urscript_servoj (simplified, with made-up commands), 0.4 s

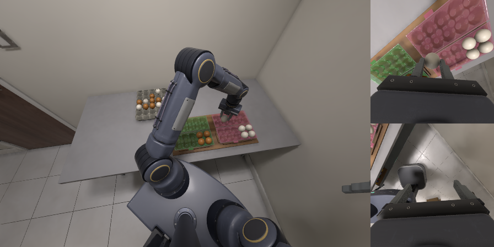R joints 19 -5 0 100 -19 79 -17, 326 -397 1156, 0 0 -100, 0 -100 0, 110. L joints -18 49 -6 85 -19 52 31, 528 88 941, 0 0 -100, 9 -100 0, 39. Torso joints 568. Base. Head 35 58. Camera 29 39 1567, 43 30 -85, 57 -82 0
right: servoj([0.3371, -0.0909, -0.0052, 1.7408, -0.3351, 1.3809, -0.2970])
right: rq_move(0)
left: servoj([-0.3219, 0.8626, -0.1066, 1.4759, -0.3247, 0.9151, 0.5482])
left: rq_move(164)
set_torso([0.568])
set_base([0.000, 0.000, 0.0000])
set_head([0.6114, 1.0131])

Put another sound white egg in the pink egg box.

left: servoj([-0.4206, 1.0329, -0.0609, 1.2695, -0.3175, 0.9879, 0.5599])
left: rq_move(168)
set_head([0.6103, 1.0130])
